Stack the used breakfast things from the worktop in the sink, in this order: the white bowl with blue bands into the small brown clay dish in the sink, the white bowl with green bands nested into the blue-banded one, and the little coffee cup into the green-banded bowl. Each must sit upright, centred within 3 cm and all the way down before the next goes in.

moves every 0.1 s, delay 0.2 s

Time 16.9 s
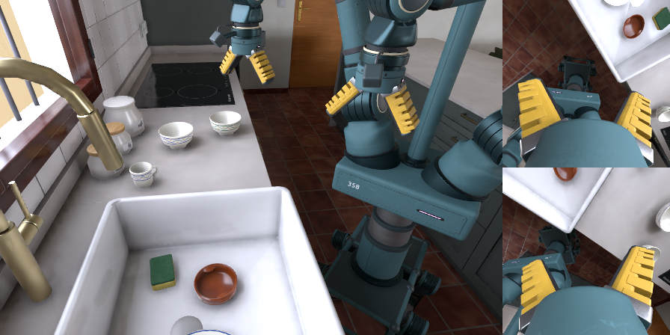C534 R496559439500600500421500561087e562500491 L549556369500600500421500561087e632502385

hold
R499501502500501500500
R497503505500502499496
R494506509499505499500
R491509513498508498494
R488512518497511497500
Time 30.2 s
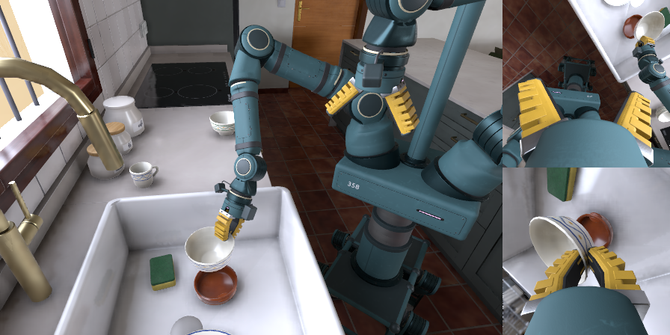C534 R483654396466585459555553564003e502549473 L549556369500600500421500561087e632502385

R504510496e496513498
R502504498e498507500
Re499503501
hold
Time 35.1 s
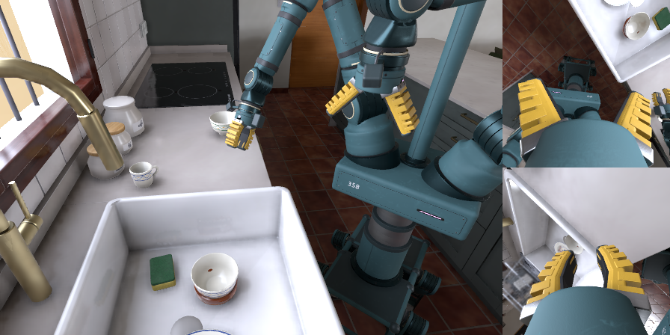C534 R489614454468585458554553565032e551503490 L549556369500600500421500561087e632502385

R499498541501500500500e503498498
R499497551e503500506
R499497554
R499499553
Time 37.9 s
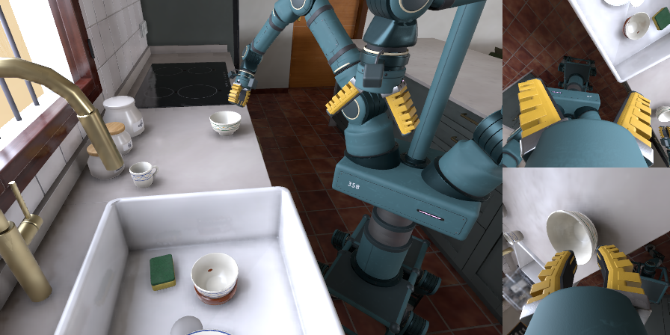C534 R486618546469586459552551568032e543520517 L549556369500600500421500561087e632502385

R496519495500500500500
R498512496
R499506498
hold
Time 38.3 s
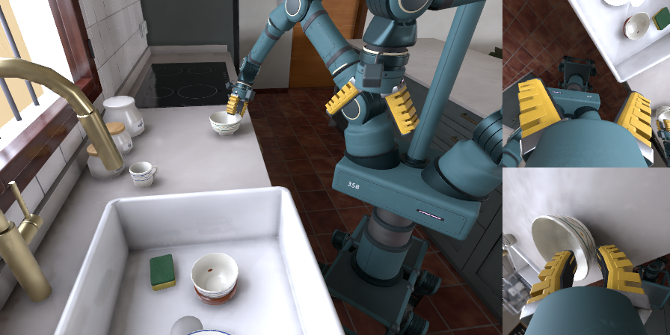C534 R484628543469586459552551568032e540525521 L549556369500600500421500561087e632502385

hold
R500500500500500500468
hold
hold
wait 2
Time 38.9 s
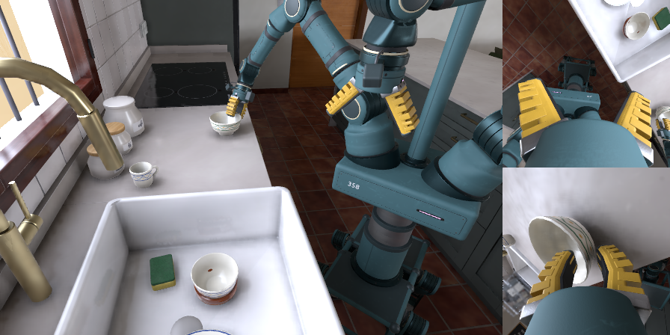C534 R483629543469586459552551568032e540526521 L549556369500600500421500561087e632502385

hold
hold
hold
R500499500
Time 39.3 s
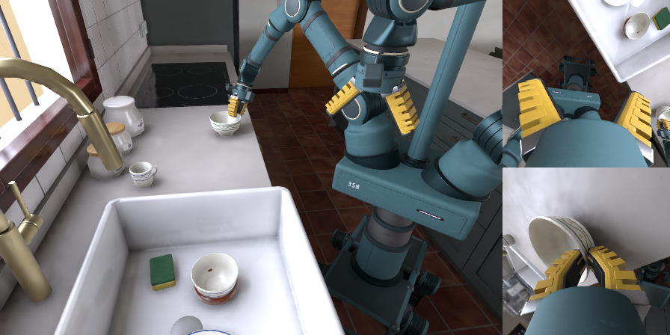C534 R484629543469586459552551568003e540526521 L549556369500600500421500561087e632502385

R500496500
R500491500
R500483500
R500477500
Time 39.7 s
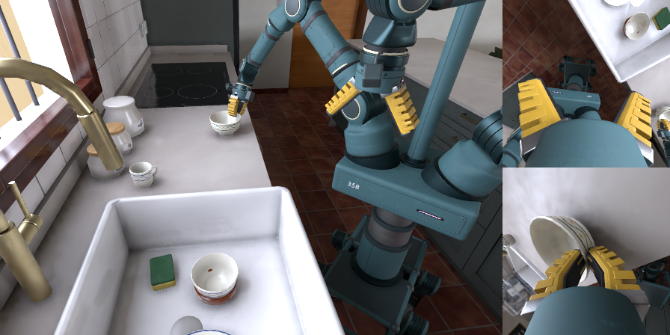C534 R483628543469586460553551568003e540526521 L549556369500600500421500561087e632502385

R500479500
R500487500
R500493501
hold
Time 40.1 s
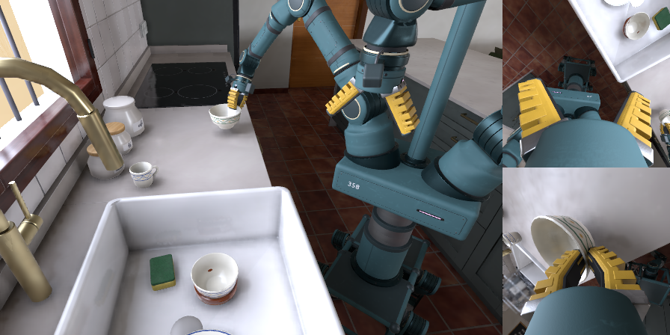C534 R484620543469586460553551568003e542522517 L549556369500600500421500561087e632502385

R500499500
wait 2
R500499496
R500498491
R500496482
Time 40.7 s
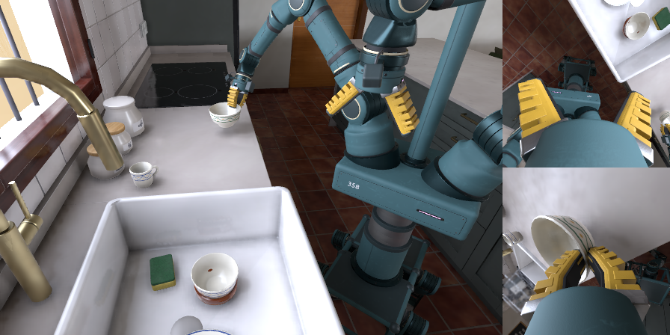C534 R483619543469586460553551568003e542521517 L549556369500600500421500561087e632502385

R501495473
R501494463
R501493456499500500500
R501492452
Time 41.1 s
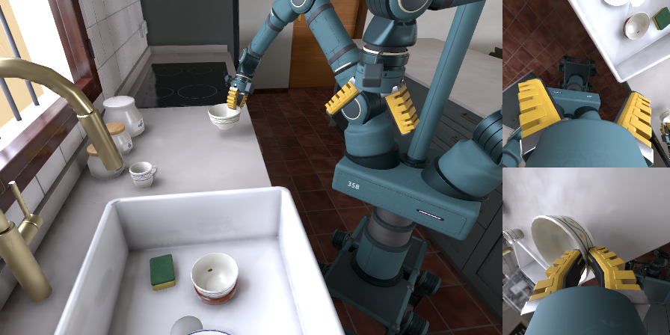C534 R484618536469586460553551568003e543518513 L549556369500600500421500561087e632502385

R501492449499501500500
R501491448
R501491447499500501500
R501492447
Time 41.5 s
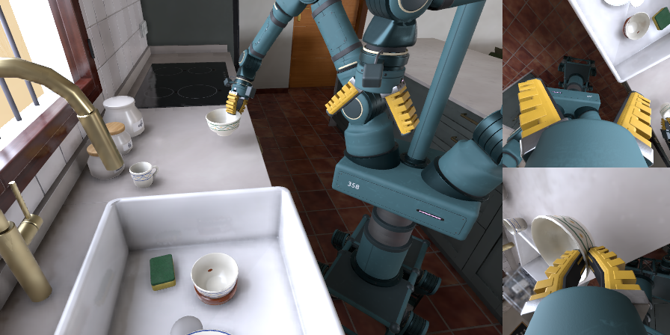C534 R484615515468586460553551567003e546510503 L549556369500600500421500561087e632502385

R501494448
R502494447499500500500
R502495448
R501496447
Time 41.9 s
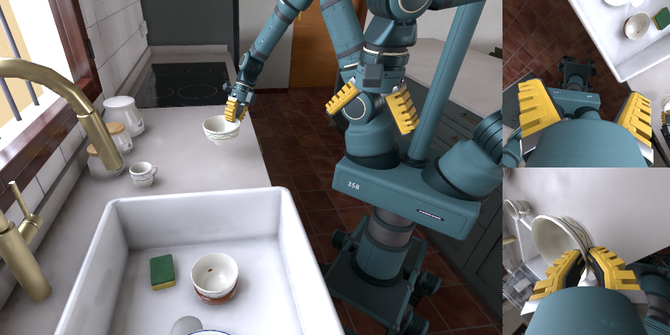C534 R484612492468585460553552567003e550505493 L549556369500600500421500561087e632502385

R500498448499501501500
R501500448
R501502447
R501504448498500500500
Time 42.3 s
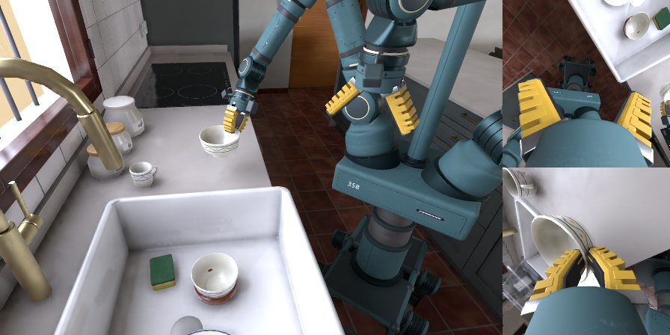C534 R485611469467585460553552566003e552502488 L549556369500600500421500561087e632502385

R500506449
R500510450
R500512452
R500515453499500501500
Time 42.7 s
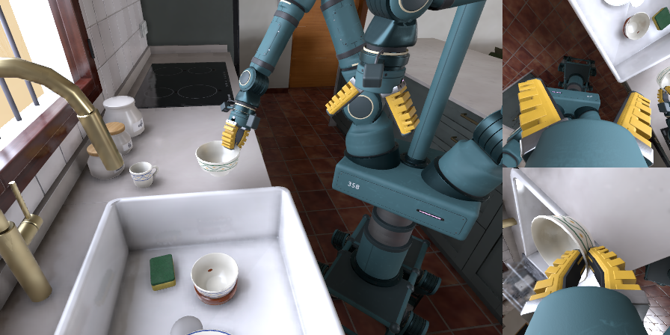C534 R485613446467585459554553565003e548504488 L549556369500600500421500561087e632502385

R499518453e462523494
R498522454e459527489
R499526453499500501500e456534488
R499531457e455541489
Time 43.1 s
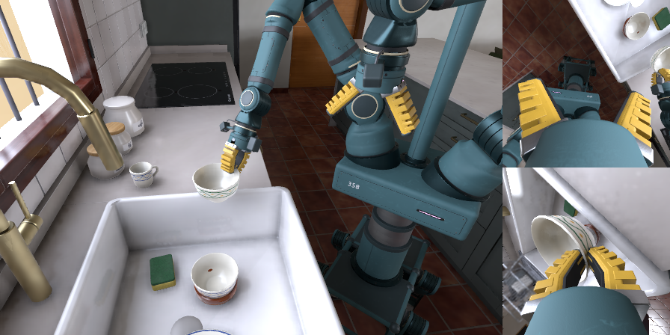C534 R486621425466584459554554565003e533512487 L549556369500600500421500561087e632502385

R499533462e459544486
R499535465e462546485
R499535468499501501500e467546484
R498531475e475540486
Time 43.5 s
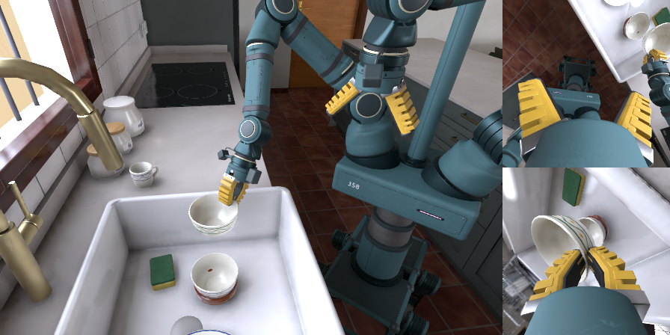C534 R485634406465584458554554565003e514529480 L549556369500600500421500561087e632502385

R499525482e482533490
R499518489
R499511493
R499506496
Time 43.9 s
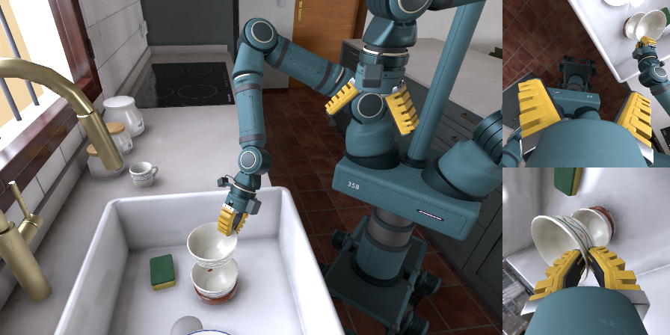C534 R485648395465584458554555564003e503546474 L549556369500600500421500561087e632502385

R500502499
hold
hold
R500504500
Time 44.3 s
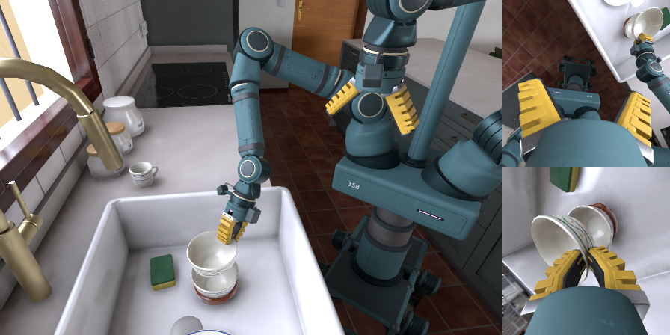C534 R485651392465584458554555564003e501550472 L549556369500600500421500561087e632502385

R500510500
R500520501499499500500
R501526501
R501526501
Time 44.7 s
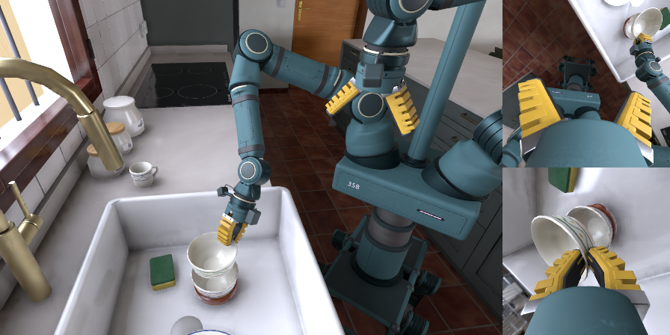C534 R485653392465584458554555564003e500552472 L549556369500600500421500561087e632502385

R501522500
R500516500
R500512500500500500518
R500506501
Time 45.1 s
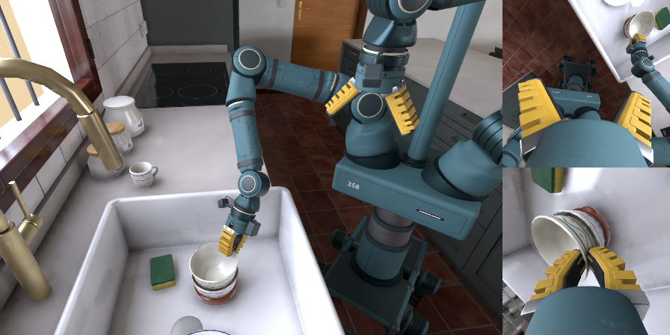C534 R485664393465584457553555564004e497563472 L549556369500600500421500561087e632502385

hold
hold
hold
hold
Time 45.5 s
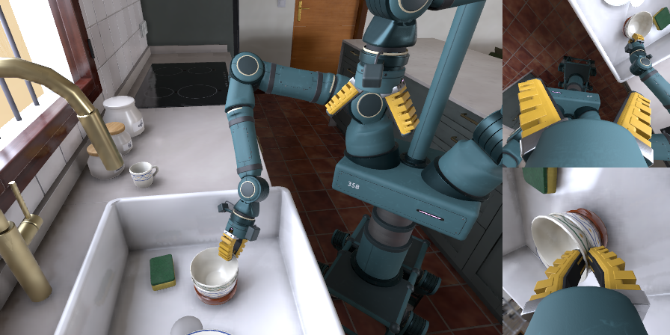C534 R485668393466584458554555564003e496566472 L549556369500600500421500561087e632502385

hold
hold
R501496501
R502490503
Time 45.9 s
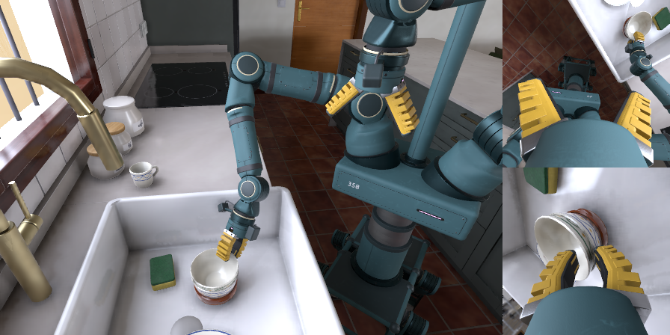C534 R485667393465584457553555564026e496566472 L549556369500600500421500561087e632502385

R503480505e505482507
R503472506500499500504
R494465506503495498500
R485462504505492497513
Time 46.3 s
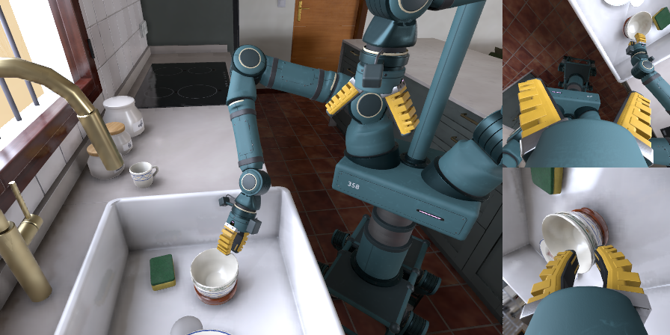C534 R486661394465583457553555564026e497561473 L549556369500600500421500561087e632502385

R485470501503493497500
R489483501502496498500
R492491502502497499500
R493492501502497499500
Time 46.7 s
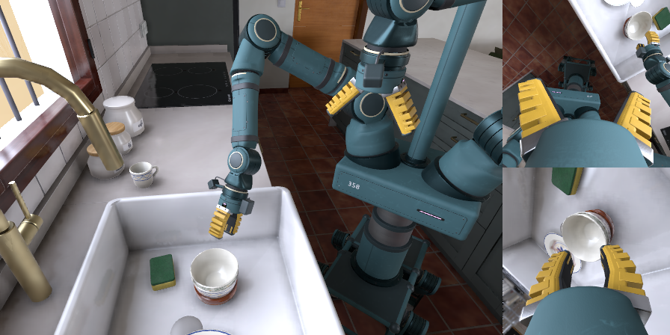C534 R481648396472587458549550571041e505541470 L550556369500600500421500561087e632502385

R494492501502497499500e510485486
R495493501503497498500e511485483
R494492501502497498500e513485480
R491490499501497500500e508490490
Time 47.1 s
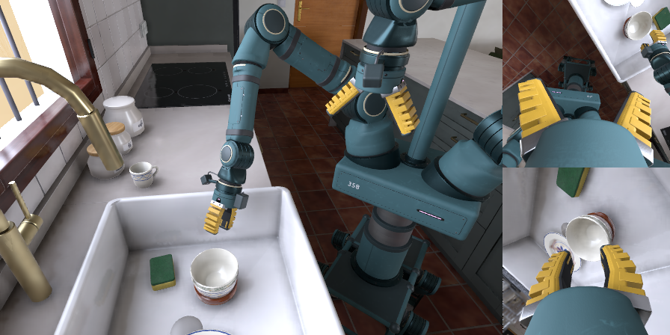C534 R479644396475588459547548574041e509535464 L549556369500600500421500561087e632502385

R490490500501498501500
R491492503502497499507
R485486505503494498500e489514536
R478478508504491497500
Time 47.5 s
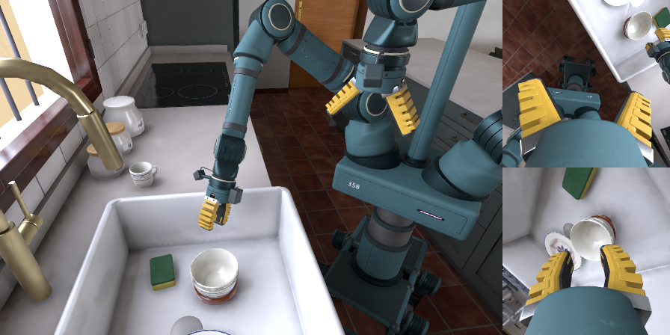C534 R475640397478589461544545578041e512531461 L550556369500600500421500561087e632502385

R474474509505490497507
R468474516507488497500
R463474522508486497507
R459476528508485497500
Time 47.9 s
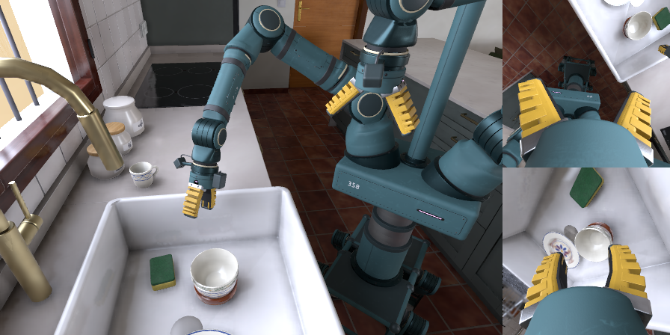C534 R465631400486593465535538586058e508537476 L549556369500600500421500561087e632502385

R459480531509485498508
R459484534509485499500
R460487536509485499503
R460489537510485500500
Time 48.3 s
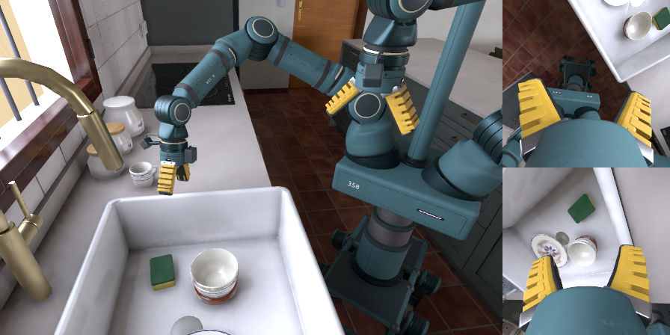C534 R447620413496597475516525595075e505544483 L549556369500600500421500561087e632502385

R461490537510485501500
R461490536510486501500
R464491533509487501500
R470493528508489501500
